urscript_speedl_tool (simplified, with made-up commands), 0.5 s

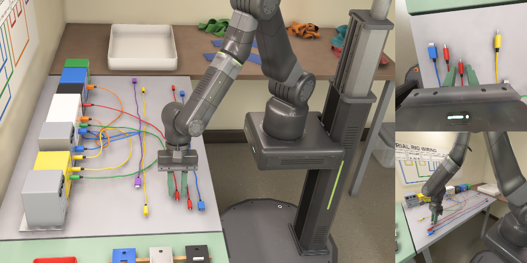R -5 866 964, 3 97 -25, -99 0 -11, 25. Base. Camera 1689, 4 56 83, 100 -6 0

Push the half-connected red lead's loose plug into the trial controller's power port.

speedl(in_tool([-0.004, 0.000, 0.014, 0.00, 0.00, 0.00]), a=5)
rq_move(254)
set_base([0.000, 0.000, 0.000])
